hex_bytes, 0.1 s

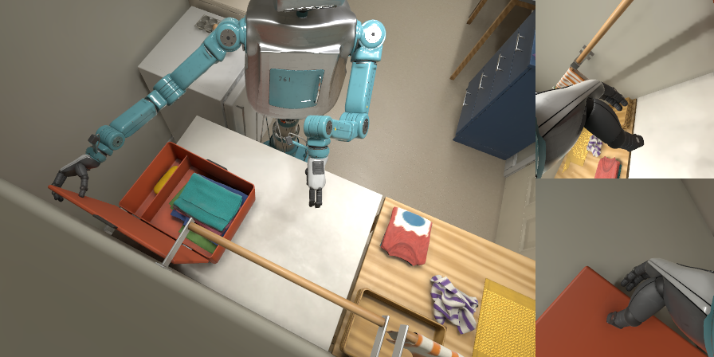R -602 874 334, 10 5 -99, -99 10 -10, 58, tips 14 9 124, 21 81 125, 4 82 125. L 154 901 355, 1 98 -17, -8 17 98, 65, tips 15 -7 124, 21 -87 125, 4 -87 125. Base. Camera 1278, 1 91 41, 100 -2 0

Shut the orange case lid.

7F98108017C28088048AD80080080080080080080080080080080080080080080051D800800800800800800800800800800800800
